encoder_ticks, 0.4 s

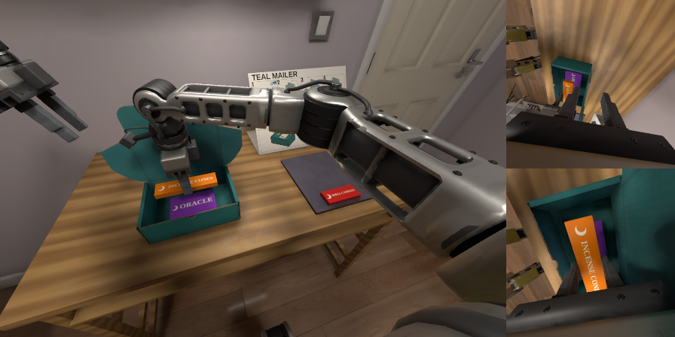R joints 89 3 -87 72 -91 92 -22, 472 42 107, 0 0 -100, 100 2 0, 38. L joints 95 36 -69 59 -79 106 -61, 548 233 250, -3 -34 -94, 100 1 -4, 40. Torso joints 354. Base. Head -17 41. Camera 120 -25 434, 72 -22 -66, -29 -96 0
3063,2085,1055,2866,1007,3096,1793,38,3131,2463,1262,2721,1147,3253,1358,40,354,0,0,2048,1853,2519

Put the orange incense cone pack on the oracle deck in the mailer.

3043,2086,1042,2866,993,3076,1791,30,3131,2462,1262,2720,1147,3253,1357,40,354,0,0,2048,1854,2519
